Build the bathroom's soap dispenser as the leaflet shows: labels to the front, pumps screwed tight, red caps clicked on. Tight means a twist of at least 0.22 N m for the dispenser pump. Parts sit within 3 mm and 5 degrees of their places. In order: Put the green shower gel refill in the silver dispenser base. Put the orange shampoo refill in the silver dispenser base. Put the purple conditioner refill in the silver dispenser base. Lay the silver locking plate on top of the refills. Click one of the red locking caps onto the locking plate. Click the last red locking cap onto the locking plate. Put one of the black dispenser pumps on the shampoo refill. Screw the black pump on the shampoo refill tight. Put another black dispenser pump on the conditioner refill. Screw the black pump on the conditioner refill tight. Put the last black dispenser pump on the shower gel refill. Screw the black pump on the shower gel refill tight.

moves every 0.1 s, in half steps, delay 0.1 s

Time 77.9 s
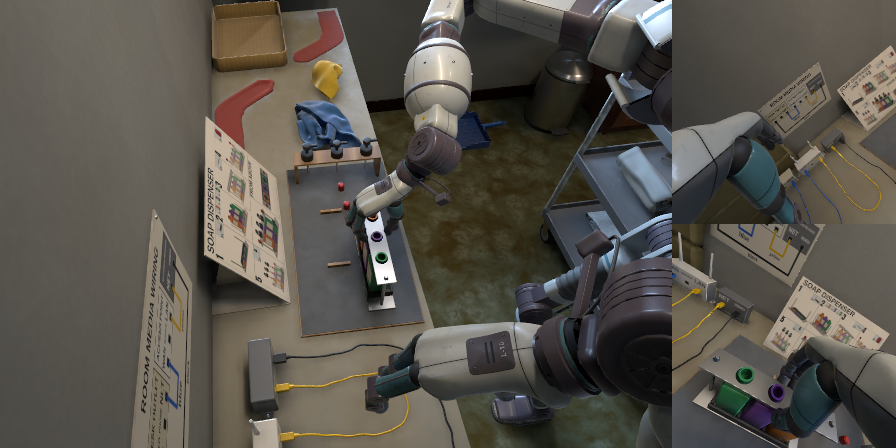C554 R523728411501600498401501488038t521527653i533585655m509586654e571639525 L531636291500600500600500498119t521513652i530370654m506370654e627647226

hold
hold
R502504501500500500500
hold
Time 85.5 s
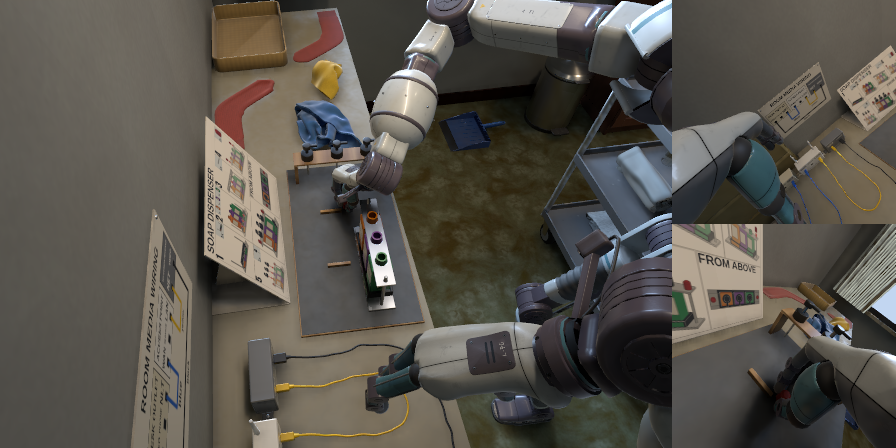C554 R507756455500600500453500588008t521542653i533569654m509573654e572656522 L531636291500600500600500498119t521513652i530370654m506370654e627647226

R503460497500494500500e502472512
R507434490500482500500e507458520
R516414478500464500500e517448531
R523404466500442500500e527440540
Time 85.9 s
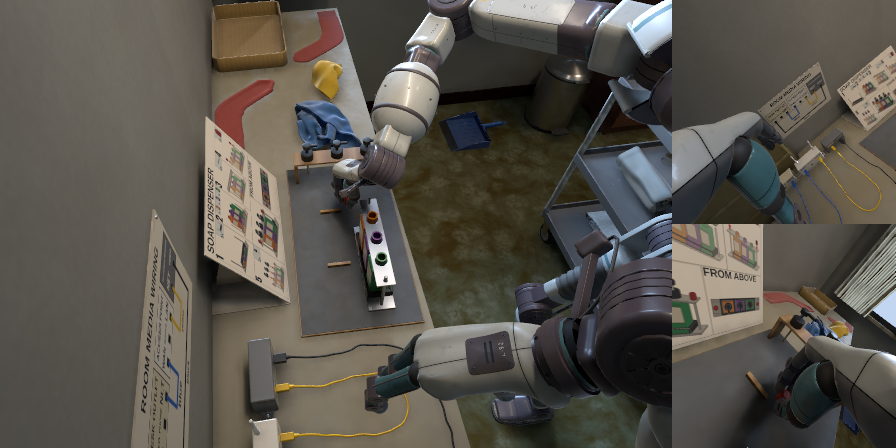C554 R507746454500600500446500584008t521542653i533569654m509573654e573648526 L531636291500600500600500498119t521513652i530370654m506370654e627647226

R529404458500426500500t501509498i499495499e537436546
R530404454498418499500t501511497m499496498e544436549
R531404452498416499500i499494498m499495498e552438552
R534404451498414499500e555444549
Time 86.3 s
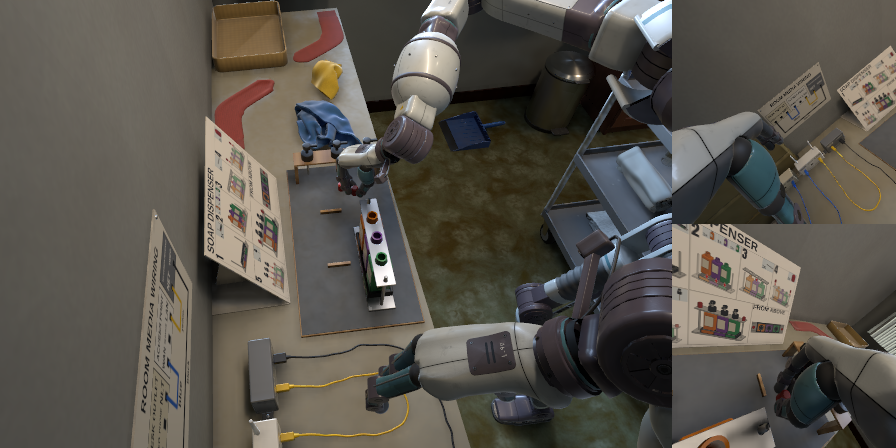C554 R513727446500600501412499547008t521543653i533569655m509573654e581635536 L531636291500600500600500498119t521513652i530370654m506370654e627647226

R530416454498420499500e553452544
R525440461498430499500e541466531
R519478471496450498500e528484521
R510520482496470498500
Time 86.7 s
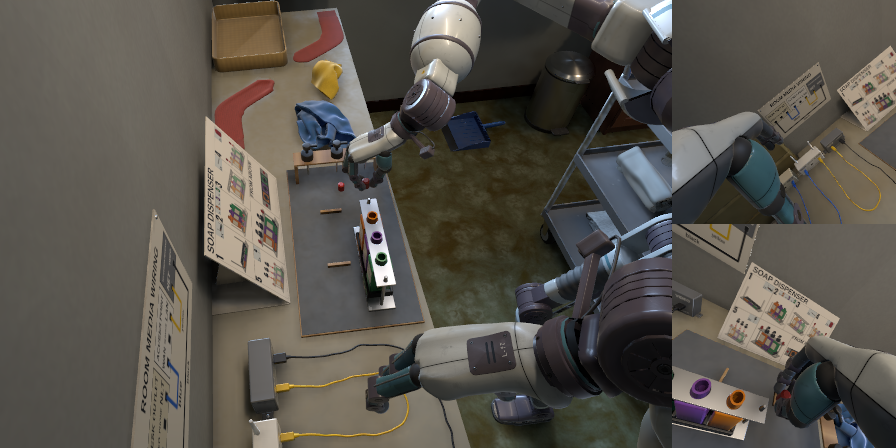C554 R519712437499600501400499496007t521543653i534569654m509572654e589628542 L531636291500600500600500498119t521513652i530370654m506370654e627647226

R503542493496486498500
R501540498
R500524500t501509498i499496499m500496499
Rt501507499m500497499
